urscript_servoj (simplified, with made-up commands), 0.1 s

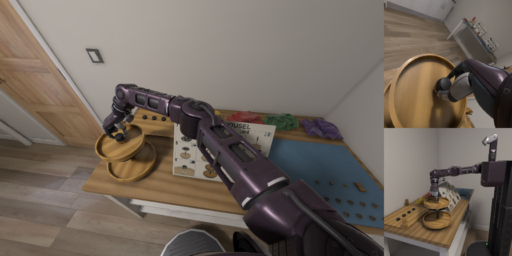R joints 85 -5 -84 46 107 -64 -44, 551 175 222, 0 0 -100, 0 100 0, 21, tips 15 17 105, 12 63 106, 5 37 59, -8 35 52, -18 34 47. Torso joints 748. Base. Head -16 46. Camera 129 -23 630, 67 -19 -72, -28 -96 0
servoj([1.4908, -0.0901, -1.4631, 0.8040, 1.8650, -1.1097, -0.7758])
rq_move(189)
set_thumb([0.015, 0.017, 0.105])
set_index([0.012, 0.063, 0.106])
set_middle([0.005, 0.037, 0.059])
set_ring([-0.008, 0.035, 0.052])
set_little([-0.018, 0.034, 0.047])
set_torso([0.748])
set_base([0.000, 0.000, 0.0000])
set_head([-0.2795, 0.8000])

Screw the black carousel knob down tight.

servoj([1.4911, -0.0910, -1.4633, 0.8017, 1.8649, -1.1100, -0.7760])
rq_move(182)
set_thumb([0.005, 0.016, 0.105])
set_index([0.022, 0.063, 0.106])
set_base([0.000, 0.000, 0.0001])
set_head([-0.2822, 0.8003])
